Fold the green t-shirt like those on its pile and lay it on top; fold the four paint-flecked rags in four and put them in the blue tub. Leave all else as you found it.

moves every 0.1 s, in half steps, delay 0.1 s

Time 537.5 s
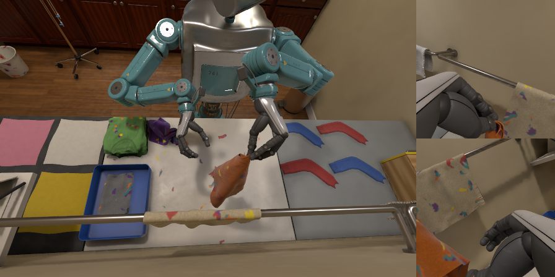C563 R512646316567538436431500428042t515519624i521576625m504576625e433656378 L542600293460567437420508560000t512460624i521454624m506452626e601603365

R526508507m500501500e525504485 L520512503507500480500
R528510509 L522514503507500478500
R528510509500500502500 L522514503509500476500
R528512509 L524514503509500476500
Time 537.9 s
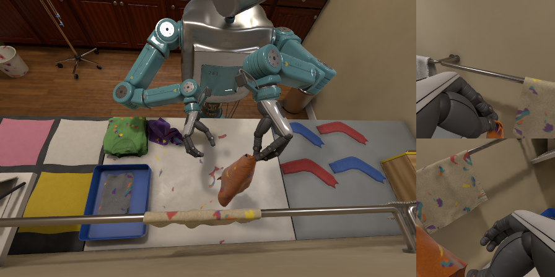C563 R518647317566538435430500429044t515518624i521576625m504577625e438657376 L547603293470575441422517561000t512460624i521454624m506452626e601602365

R530512509502502500500 L524514503509500476500
R534512509502502500500 L524516503507500474500
R534510509 L526518503507498474500
R534510509 L526518503507498474500
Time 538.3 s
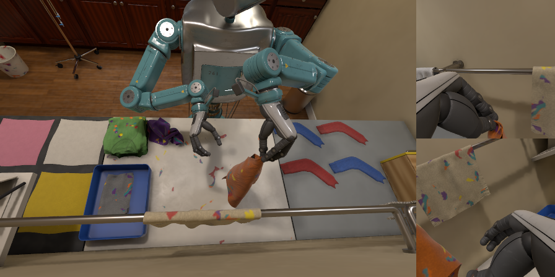C563 R524650319565539435429500429044t515517624i521577625m504577625e445660373 L553606294485582445426527562000t512460624i521454624m506452626e602601366

R532510507e532504489 L524516503509496472500
R534510507502500502500e532502487 L524516503507496472500
R534510507e534504489 L524516503507496474500
R534510507e534506491 L526518503505496474500
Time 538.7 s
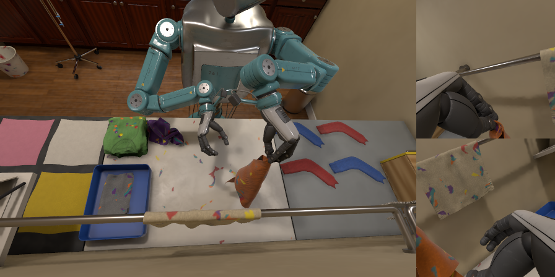C563 R530652321565539435429500429044t515517624i521577625m504577625e451661372 L558610295500586449431537562000t512459624i521454624m506451626e602601366

R532512507500502500500e534506493 L524518503505494476500e500492502
R530510505 L522518503505494476500
R530508505 L522516503505494478500
R530508505 L522516503505494478500
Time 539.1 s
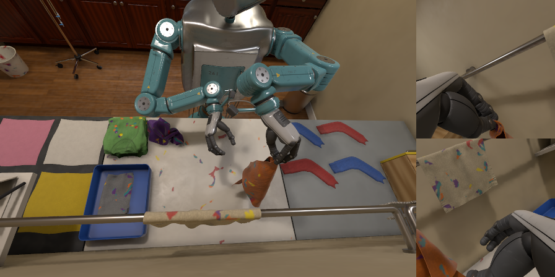C563 R538654322564540435429500430044t515517624i521577625m504577625e459662370 L564614295520586453436548561000t512459624i521454624m506451626e603600366

R528508505 L520514503505494480500
R526508505 L516512503503494482500
R522506505502502502500 L516512503503494482500
R520506503 L514512502503494484500
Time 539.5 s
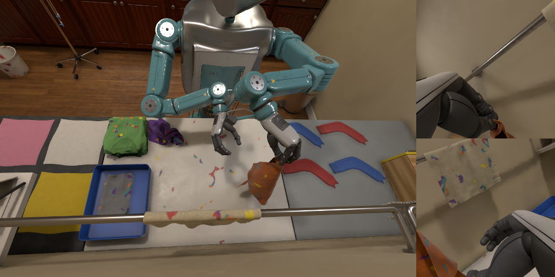C563 R544656323564540435429500430044t515517624i521577625m504577625e465664369 L569616296534583456441555559000t512459624i521454624m506451626e602600366

R518504503500500500500e516496497 L512510500500496488500
L508506500500498494500
hold
hold
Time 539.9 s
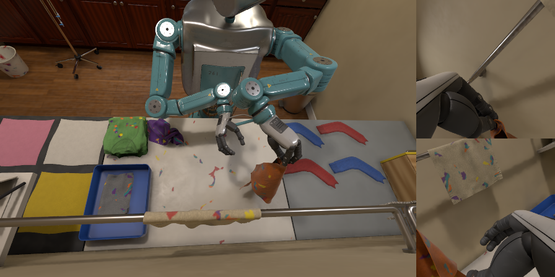C563 R546656324564540434428500430044t515517624i521577625m504577625e467663369 L571618296541581458444559558000t512459624i521454624m506451626e602601366

hold
hold
R502500500
hold
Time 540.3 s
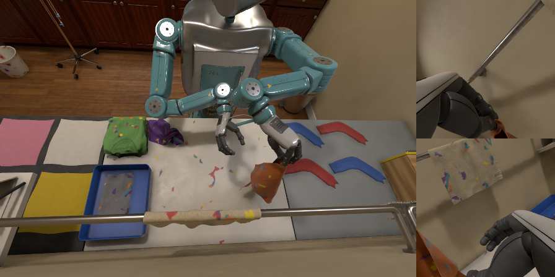C563 R546656324564540434428500430044t515517624i521577625m504577625e467663369 L571618296540581458444558558000t512459624i521454624m506451626e602601366

hold
hold
hold
hold
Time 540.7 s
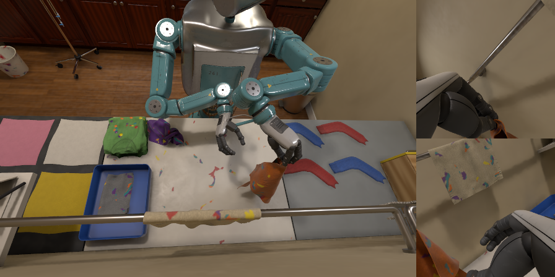C563 R546656324564540434428500430044t515517624i521577625m504577625e467663369 L571618296540581458444558558000t512459624i521454624m506451626e602601366

hold
hold
hold
hold
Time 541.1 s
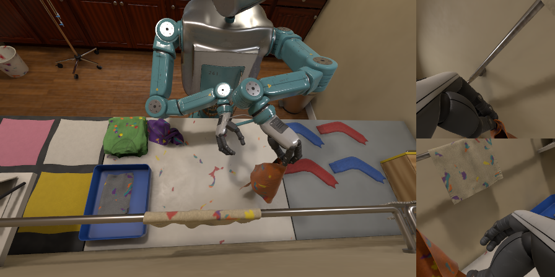C563 R547656324564540434428500430044t515517624i521577625m504577625e467663369 L571618296540581458444558558000t512459624i521454624m506451626e602601366

hold
hold
hold
hold
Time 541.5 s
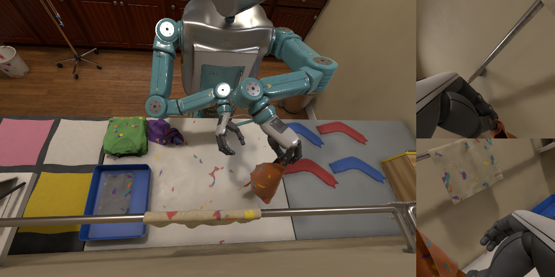C563 R547656324564540434428500430044t515517624i521577625m504577625e467663369 L571618296540581458444558558000t512459624i521454624m506451626e602601366

hold
hold
hold
hold
